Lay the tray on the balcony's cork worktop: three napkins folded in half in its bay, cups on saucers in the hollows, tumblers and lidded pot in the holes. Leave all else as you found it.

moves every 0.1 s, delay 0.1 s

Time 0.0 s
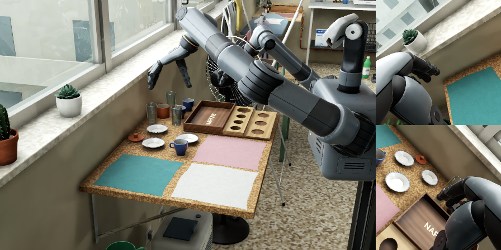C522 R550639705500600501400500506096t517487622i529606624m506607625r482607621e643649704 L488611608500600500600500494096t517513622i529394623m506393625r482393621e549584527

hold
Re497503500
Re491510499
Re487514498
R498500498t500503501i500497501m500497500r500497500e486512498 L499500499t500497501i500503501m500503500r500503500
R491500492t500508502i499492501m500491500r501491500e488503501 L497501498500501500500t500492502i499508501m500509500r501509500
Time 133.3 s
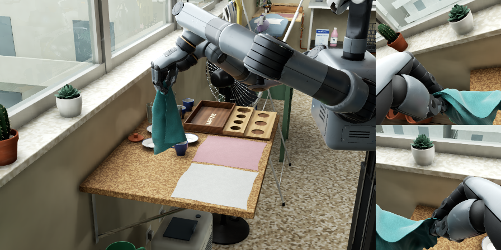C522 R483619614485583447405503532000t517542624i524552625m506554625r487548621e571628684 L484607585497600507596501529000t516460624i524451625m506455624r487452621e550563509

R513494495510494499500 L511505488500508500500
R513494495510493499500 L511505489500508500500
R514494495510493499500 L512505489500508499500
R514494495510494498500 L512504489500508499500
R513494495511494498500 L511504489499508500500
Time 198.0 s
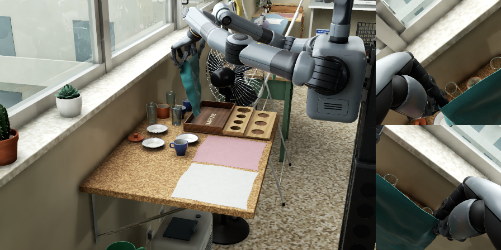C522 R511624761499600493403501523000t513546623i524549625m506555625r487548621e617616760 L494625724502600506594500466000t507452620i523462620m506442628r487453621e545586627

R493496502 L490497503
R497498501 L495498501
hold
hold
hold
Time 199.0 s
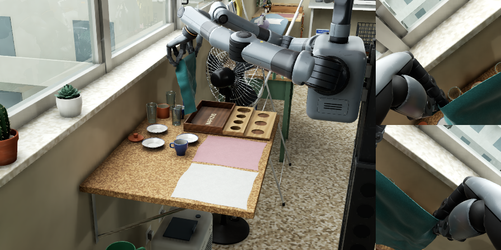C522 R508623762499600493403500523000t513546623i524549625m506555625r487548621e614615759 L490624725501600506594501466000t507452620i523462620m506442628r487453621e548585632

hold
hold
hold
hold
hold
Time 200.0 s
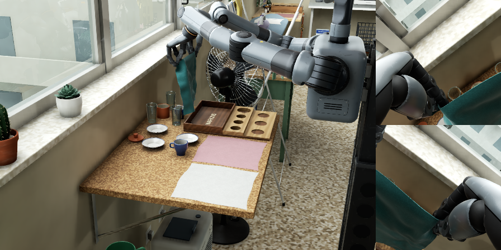C522 R508623762499600493403500523000t513546623i524549625m506555625r487548621e614615759 L490624725501600506594501467000t507452620i523462620m506442628r487453621e548585632

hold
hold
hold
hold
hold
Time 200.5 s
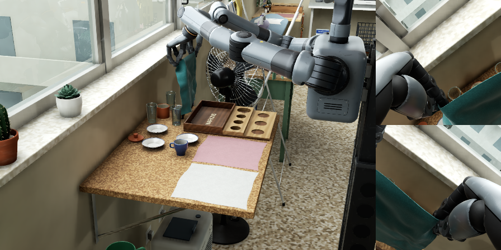C522 R508623762499600493403500523000t513546623i524549625m506555625r487548621e614615759 L490624725501600506594501467000t507452620i523462620m506442628r487453621e548585632

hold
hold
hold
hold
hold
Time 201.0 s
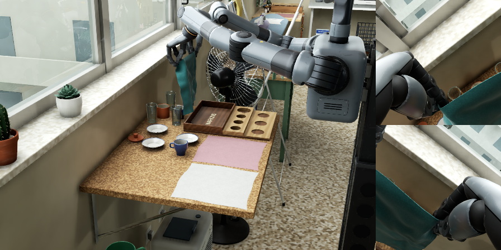C522 R508623762499600493403500523000t513546623i524549625m506555625r487548621e614615759 L490624725501600506594501467000t507452620i523462620m506442628r487453621e548585632

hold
R499504500 L500504499
R498508500 L500509499500499499500
R498513500 L500513500
R500515500 L501515500
R504514498 L506514498
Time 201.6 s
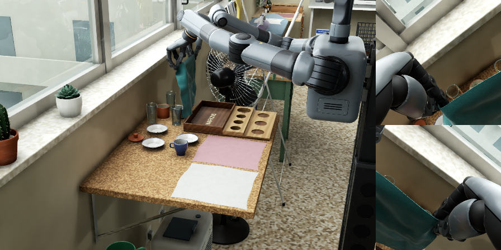C522 R508628762499600493403500523000t513546623i524549625m506555625r487548621e615617759 L490629725502600506595500467000t507452620i523462620m506442628r487453621e548588631

R509511497 L511512496
R512509496 L514510495
R514509496 L516509495
R514509496500500501500e519502504 L517509495
R514510496 L516509495501500500500
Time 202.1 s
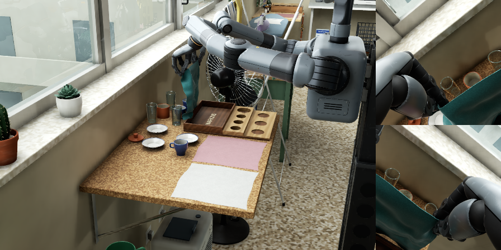C522 R514634760498600493403499523000t513546623i524549625m506555625r487548621e623620760 L498635723502600507595500467000t507452620i523462620m506442628r487453621e543591624

R514510496500500501500 L516509495501500501500
R513508496 L515509495e494507492
R514508496500500501500 L515508495
R514509496 L516509496500500501500
R514510496501500501500 L516509496
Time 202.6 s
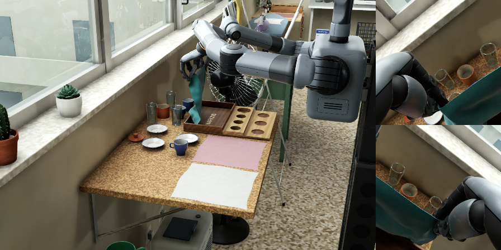C522 R521639758496600493403497523000t513546623i524549625m506555625r487548621e633621761 L506640720500600508595503467000t507452620i523462620m506442628r487453621e540593619

R513509497 L515509496500500501500
R513510496500500501500 L515510496500501501500
R513510496500500502500 L515510495500501501500
R513510496 L515510495501500501500
R513510496500500501500 L515510495501500502500
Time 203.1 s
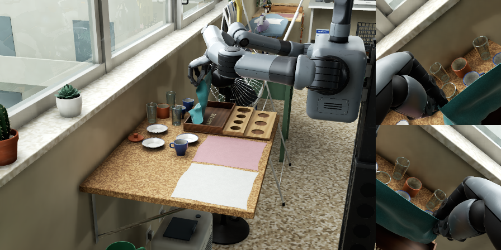C522 R528644756493600494403494523000t513546623i524549625m506555625r487548621e642623761 L514645718497600509594506467000t507452620i523462620m506442628r487453621e538595616

R513510496500500502500 L515510496500500502500
R513510496501500502500 L514510496
R512510496 L515510496500500501500
R512510497500500502500 L515510495501500502500
R512511496500500502500 L514510495501500502500
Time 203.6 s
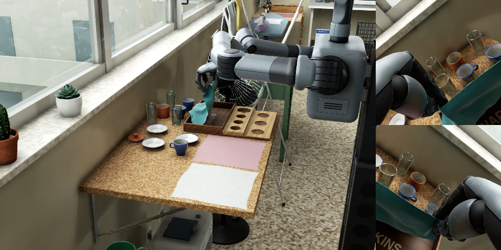C522 R534649755490599495403491523000t513546623i524549625m506555625r487548621e650625759 L522650716494599509594508467000t507452620i523462620m506442628r487453621e538596615

R513511496501500502500 L514511495501500502500
R512510497501500502500 L515511496501500503500
R512510497501500502500 L515510496
R512511496501500503500 L515511496500500502500
R512511496500500503500 L515511496500500503500e500506501
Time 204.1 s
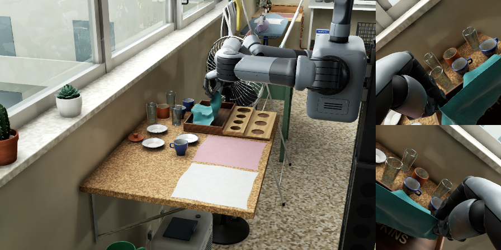C522 R541656753484599497404486523000t513546623i524549625m506555625r487548621e661630755 L530656714489599511593514467000t507452620i523462620m506442628r487453621e537598614

R512511496500500503500 L515510496501500503500
R512511497501500502500 L515511495501500502500
R512511496501500502500 L514511495501500503500
R512511496501500503500 L514511496501500503500
R512511497 L515510496
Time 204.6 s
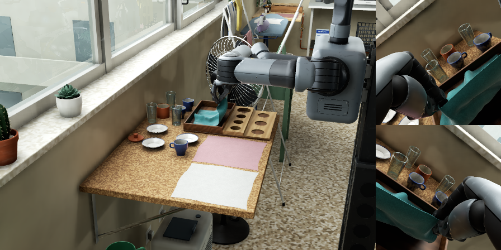C522 R548662751479598498405480523000t513546623i524549625m506555625r487548621e670634749 L538662712484598513593520468000t507452620i523462620m506442628r487453621e538600615

R512510496500500502500 L515510496500500502500
R512511496500500502500 L514511496501500502500
R512511496500500502500 L514511495501500502500
R511510496501500502500 L514510495
R511510497501500502500 L515510496500500502500
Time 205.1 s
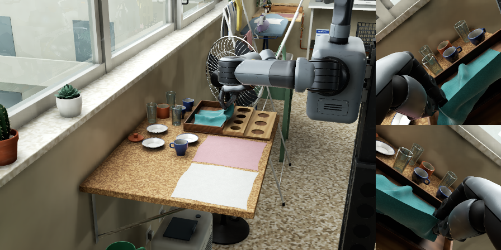C522 R553667749476597498405477523000t513546623i524549625m506555625r487548621e677637744 L545667710481597514592523468000t507452620i523462620m506442628r487453621e539602617

R511510497 L513510496
R510509497500500501500 L511508497501500501500
R507506497 L509506497501500501500e502507502
R505504498500500501500 L506505498
hold
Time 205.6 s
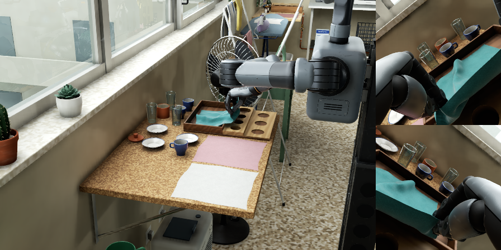C522 R558671748474596499406474523000t513546623i524549625m506555625r487548621e684638738 L551672708479596515591525468000t507452620i523462620m506442628r487453621e540605619

hold
hold
hold
R502501500 L500500499
R504502499 L501501499
R505502499 L501502500500500501500
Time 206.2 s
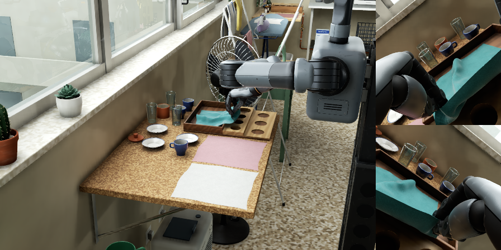C522 R559672748473596499406474523000t513546623i524549625m506555625r487548621e685638737 L551672708479596515591525468000t507452620i523462620m506442628r487453621e540606619

R506503499 L501503500
R508503499 L501503500
R508503499 L501504500
R507503499 L501504500
R507503499 L500503500
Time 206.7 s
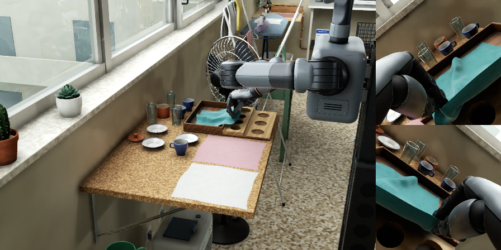C522 R563674748473596499406474522000t513546623i524549625m506555625r487548621e688637735 L551674708478596515591526468000t507452620i523462620m506442628r487453621e541606620

R507503499 L500502501
R506502499 L501502500
R504502499 L501502500
R503502499
L500501500
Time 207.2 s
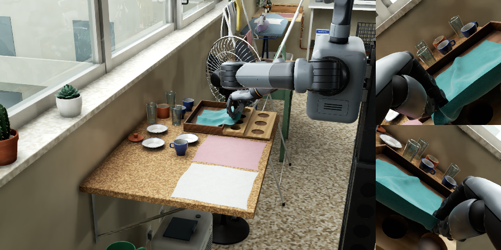C522 R566675747473596499406474522000t513546623i524549625m506555625r487548621e691636733 L552675709478596515591526468000t507452620i523462620m506442628r487453621e541607621

hold
hold
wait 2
R498497500 L499497500
R496494501500500499500 L497494500499500499500
R493491501500500498500 L495492500
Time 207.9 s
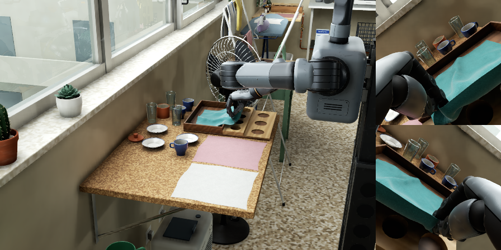C522 R565674747474597499406475523000t513546623i524549625m506555625r487548621e690636734 L551674709478597515591525468000t507452620i523462620m506442628r487453621e541606620

R491490501500500498500 L493490501499501498500
R490491502500500498500 L492491502499501498500
R490493502500500498500 L491493502499500498500
R489495502499500497500 L491496502499500497500
R489498503499500497500 L490497502499500496500
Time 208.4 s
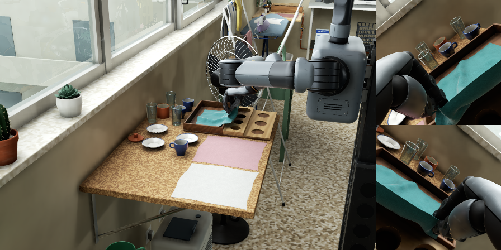C522 R560670748479598498405479523000t513546623i524549625m506555625r487548621e683635741 L547671710483598513592521467000t507452620i523462620m506442628r487453621e540604618

R488499503499500497500 L489499502499500496500
R487499503499500496500 L488499503499500496500
R486499503499500496500 L487499503499500496500
R486499504499500496500 L487499503499500496500
R487500504499500496500 L487500503499500497500
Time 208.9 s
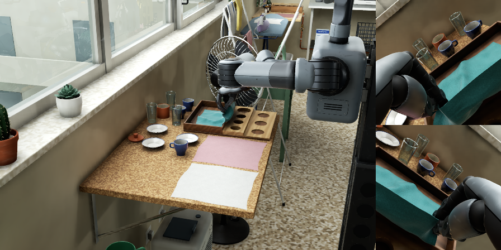C522 R553669750486599496404487523000t513546623i524549625m506555625r487548621e674634748 L541670711490599511593513467000t507452620i523462620m506442628r487453621e538604616

R488500503499500496500 L487500503499500497500
R488501503500500497500 L487501503499500497500
R488502503500500497500 L488502503499500497500
R488503503499500497500 L488504503499500497500e500506498
R488504503499500497500 L488505503499500497500e500506498
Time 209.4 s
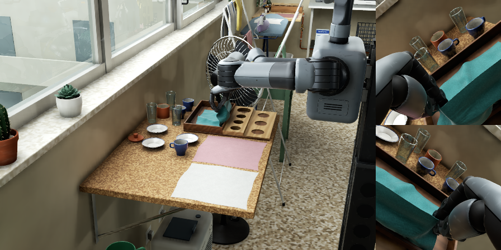C522 R547670752492600495403494523000t513546623i524549625m506555625r487548621e664633753 L534671713496600509594507466000t507452620i523462620m506442628r487453621e538605615

R488506502499500497500e484498506 L488506502499500497500e500506500
R488506502500500497500e484498506 L488506503499500497500
R489506503500500498500 L489506503499500497500
R489506503499500498500 L489506502499500497500
R489506503499500498500 L489506502499500498500
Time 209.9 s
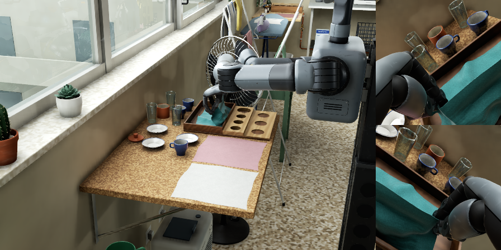C522 R541674753497600494403498523000t513546623i524549625m506555625r487548621e657633755 L528674714501600506594501466000t507452620i523462620m506442628r487453621e539608615

R489505502500500498500 L488506503500500498500
R489506502500500498500 L489506503500500498500
R489506502 L489506502
R490506502500500499500 L490506502500500499500
R490507502500500498500 L490507502499500499500
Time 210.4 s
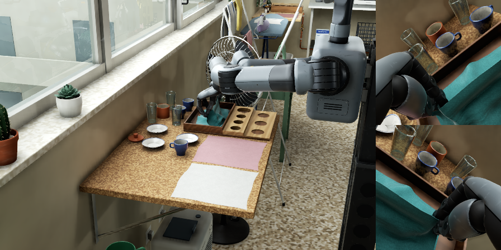C522 R535677754501600493403502523000t513546623i524550625m506555625r487548621e648635755 L522678715505600505594497466000t507452620i523462620m506442628r487453621e540610617

R491506503 L490506503499500499500
R492506502500500499500 L491506502500500499500
R494504502 L494504501500500499500
R497503501 L497502501500500499500
R498500500500500500500
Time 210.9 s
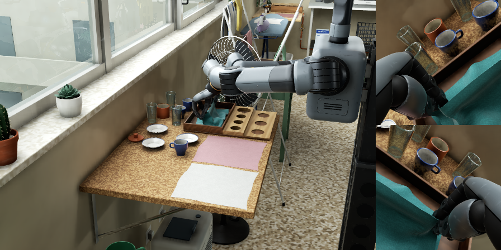C522 R531680755503600493403505523000t513546623i524550625m506555626r487548621e643636755 L518681717507600504594495466000t507452620i523462620m506442628r487453621e541611618

L500500500
R500500500
hold
hold
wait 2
R499501500 L498501500
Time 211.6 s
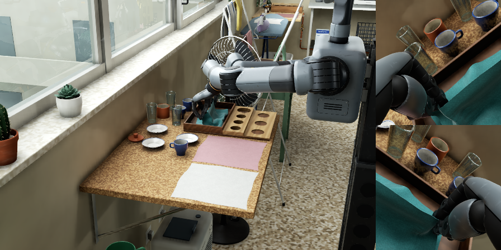C522 R531680755503600493403505523000t513546623i524550625m506555626r487548621e643636755 L518681717507600504594495466000t507452620i523462620m506442628r487453621e541611618

R497502501 L496502500
R494504501 L494504501
R493506501 L492506502501500501500
R493506501500500501500 L492507502
R493506501 L493507501
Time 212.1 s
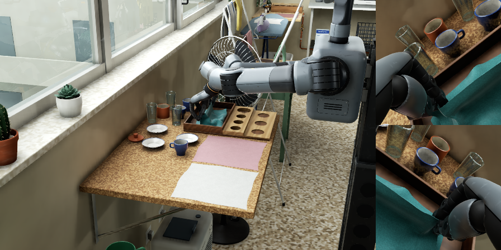C522 R528683756503600493403504523000t513546623i524550625m506555626r487548621e640638754 L514684717506600505594496466000t507452620i523462620m506442628r487453621e542613619

R494506501500500501500 L494506501501500501500
R495507501500500502500 L495507501
R496506501 L496507501501499502500
R497506501501500502500 L496507501
R497504501 L497505501500500502500
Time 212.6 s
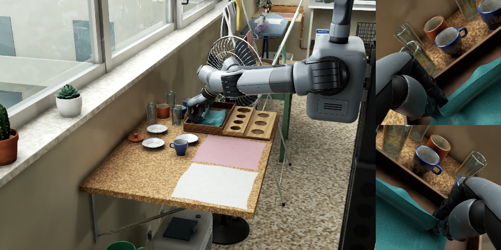C522 R525686757500600493403502523000t513546623i524550625m506555626r487548621e639640753 L512687718504600506594499467000t507452620i523462620m506442628r487453621e543614620

R499504500500500501500 L499503500
L499502500
R499501500
hold
hold
hold
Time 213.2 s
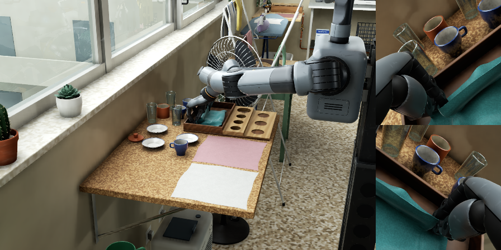C522 R524687757499600493403500523000t513546623i524550625m506555626r487548621e639641753 L511688718502600506594500467000t507452620i523462620m506442628r487453621e543615621

hold
L498501499
R499501501
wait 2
Rt509532483i499482491m500487494 L500501499t512474487i499508496m500515493
R500501500t507521490i499489495m500492496r500504500 L501501499t512483492i500501499m500513493r500496500
Rt505501498i500504500m500501499r499507500 L502501499t508501499i501486503m500501497r499490500
R501500500t503486501i501512500m500507499r499511500 L502500499t505514502i502476504m500496496r499487501
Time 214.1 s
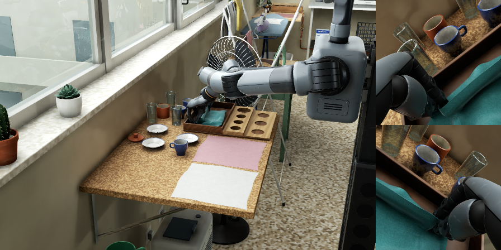C522 R524687757499600493403501523000t513546623i524550625m506556625r487551621e639641753 L512688718502600506594500467000t507452620i523462620m506442628r487449621e543615621

Rt505483501i501515500m500508499r499514501 L502499499t511519504i502475505m500494497r499491500
R501500500t505483501i501514500m500507499r499508500 L502499500t510519504i502478503m500494498r499492500
R501499500t502492500i501506500m500503500r500505500 L502499500t506510502i501491501m500494500
Rt500498500i500501500 Lt501502500i500498500m500495500
R500498500t499501500i500498500 L500498500i500502500m500496500
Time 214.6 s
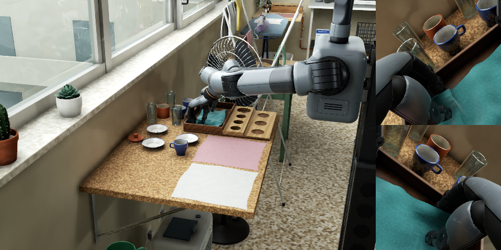C522 R525687757499600493403500523020t518528623i525565624m506564624r486563621e639640753 L513688718502600506594500467020t518472624i525434625m506437624r486437621e543614620

R500497500t499502500m500499500r500501500 L500496500t499498500i500503500
R500494500 L500494500m500497501
R500491499 L501492499
R500487499 L501487499m500501501
R500483500 L500483500m500503501
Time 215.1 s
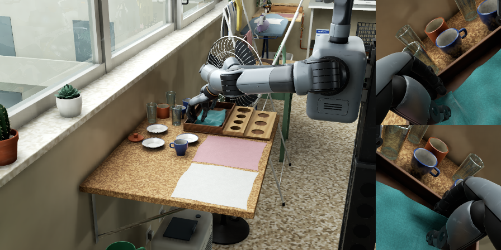C522 R525683757499600493403501523017t517530623i525563624m506563624r486564621e639639754 L513684717502600506594500467018t517470624i525437625m506433624r486436621e542612619

R500478500 L501479500m500503500
R500477500 L501478500
R500485500 L500485499
L500494500
hold
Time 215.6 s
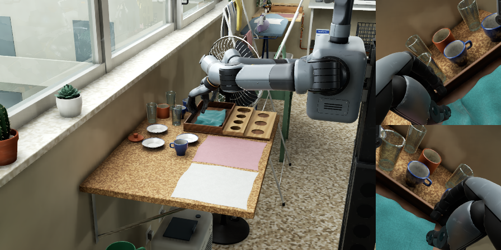C522 R525675757499600493403500523016t517530623i525563624m506563624r486564621e639636755 L513676717502600506594500467017t517470624i525437625m506436625r486436621e540608618

hold
hold
hold
R500499499
hold
hold
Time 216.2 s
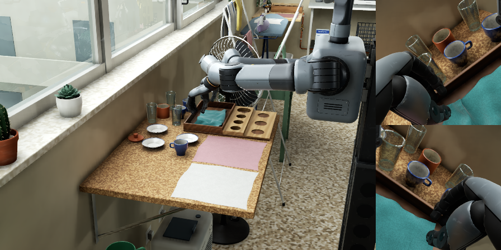C522 R525675757499600493403501523016t517530623i525563624m506563624r486564621e639636755 L513676717502600506594500467017t517470624i525437625m506436625r486436621e540608618

R501500499
hold
hold
R503494499 L504494499
R506488498 L508488497501500500500e497499495
R511481496 L513481495
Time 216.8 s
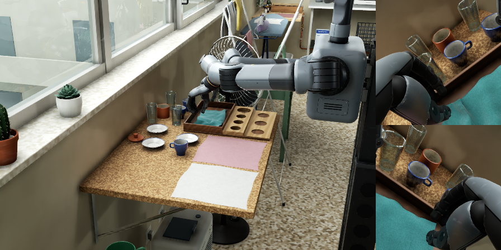C522 R526673756499600493403500523016t517530623i525563624m506563624r486564621e641635756 L514674717502600506594500467017t517470624i525437625m506436625r486436621e540608617

R515477494 L517477493
R518476492501500501500 L520475492
R519477491 L521477491
R519480492 L519481491
R517484492 L517484492
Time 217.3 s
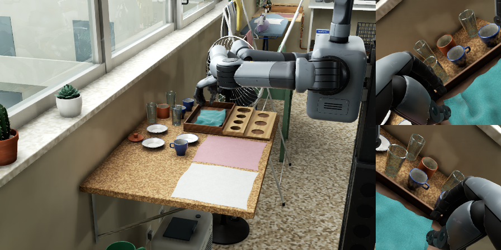C522 R535661753497600494403499523016t517530623i525563624m506563624r486564621e649630758 L524662713502600508594501467017t517470624i525437625m506436625r486436621e537602612

R513489493499500499500 L513488493
R509492495 L509492495
R505496497 L504497497
hold
R500500500 L500500500
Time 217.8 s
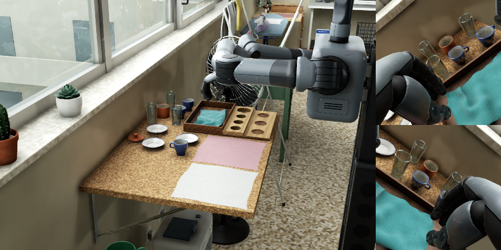C522 R540657750498600493403500523016t517530623i525563624m506563624r486564621e653628758 L529658711502600507594500467017t517470624i525437625m506436625r486436621e536600611

hold
R499500499t500496500i500503500m500503500r500503500 L500500499t500502500i500497500m500498500r500497500
R496500493502500499500t500491500i501509500m500509500r499509500 L499500493t500508500i501492500m500492500r499492500
R492501486503500498500t500486500i501514500m500514500r499510500 L497500485t500513500i501487500m500487500r499490500
R486501478504500498500t500483500i502517500m500515500r499515500 L494500476499500500500t500517500i502483500m500485500r499486500
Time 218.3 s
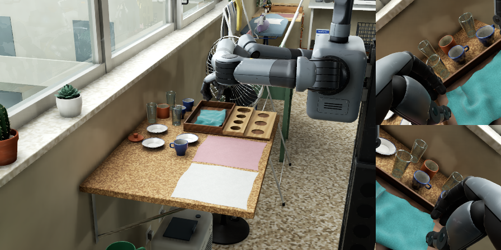C522 R539657748499600495403500523027t517525623i525569624m506569624r485569621e650628758 L529658709502600507594500467026t517474624i525432625m506432625r486432621e535599608

R482503471505501497500t500482500i502518500m500517500r499513500 L493499469t500518500i502482500m500483500r498482500
R481504470506501497500t500481500i502518500m500519500r499516501 L493499466t500516500i501485500m500485500r498484500
R482505472506500497500t500485500i501514500m500516500r498517500 L494500466499500500500
R484506474505500497500 L495500467
R486507476505500497500 L496500469e498501469
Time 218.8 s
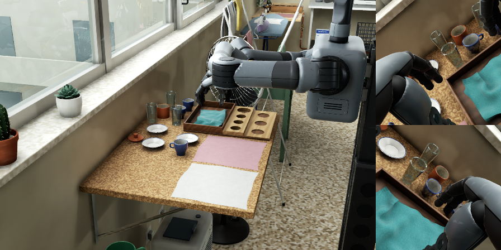C522 R530659734505600505403503525079t517499624i528594625m506595625r483592622e633631757 L526657692502600506594500467070t517496624i527410625m506410625r484411622e532597591

R487508477506500497500 L496500469498499501500
R488508478506500497500e471504493 L495500468
R489508481506500496500e474502493 L495499468
R490509483506500496500 L496500467
R491509484506500497500 L497500468499500500500
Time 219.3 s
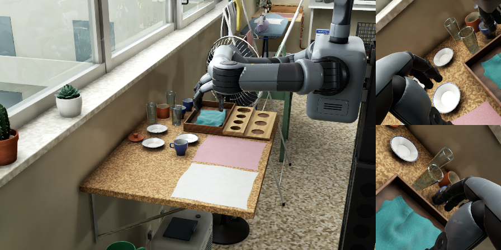C522 R524664723512598515404507526083t516497624i528596625m506597625r483596621e618634753 L523657675501600505595501468071t517497624i528410625m506410625r484410621e533596574

R493510486505500497500 L497500468
R494510488504500497500 L497501469
R495511490504500498500 L498504469499500500500
R495513491504500498500 L499507469
R496515491504499498500 L499509469
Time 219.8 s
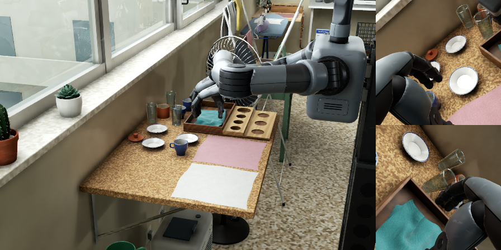C522 R520669717517596524404510527083t516497624i528596625m506597625r483596621e610637748 L522659657500600503595501468071t517497624i528410625m506410625r484410621e538594558

R496515492504499498500 L499512469
R497516493504499498500 L500513470
R498516495504500498500 L501513473
R499514497503500498500 L501512477
R499510498502499499500 L501509482
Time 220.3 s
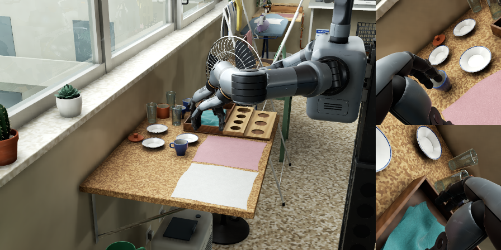C522 R519678713521593531404512527083t516497624i528596625m506597625r483596621e606639744 L522665641500600503595501468071t517497624i528410625m506410625r484410621e546593544

R500508499502499500500 L501506488
R500504500501500500500 L501503494499500501500
hold
hold
hold
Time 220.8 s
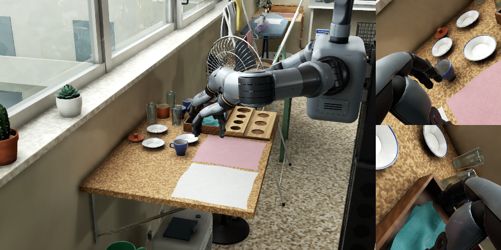C522 R518680713521592533404512527083t516497624i528596625m506597625r483596621e605640744 L523667637500600503595501468071t517497624i528410625m506410625r484410621e548593542

hold
R503505501 L500500500
R505511502
R504513502
R502511501
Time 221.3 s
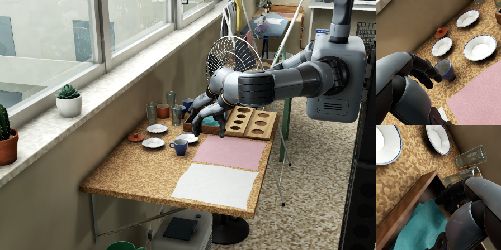C522 R520684714521592533404512527083t516497624i528596625m506597625r483596621e607641744 L523667637500600502595501468071t517497624i528410625m506410625r484410621e548593542

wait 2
R500500500
R500500500
hold
R500500500
R500501500
R500502500
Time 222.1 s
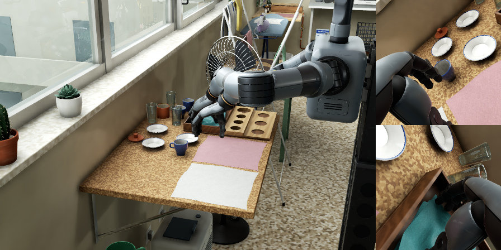C522 R520686713521592533404512527083t516497624i528596625m506597624r483596621e607641744 L523667637500600502595501468071t517497624i528410625m506410625r484410621e548593542

R500502500
R500502500
hold
R501502498
R501502496
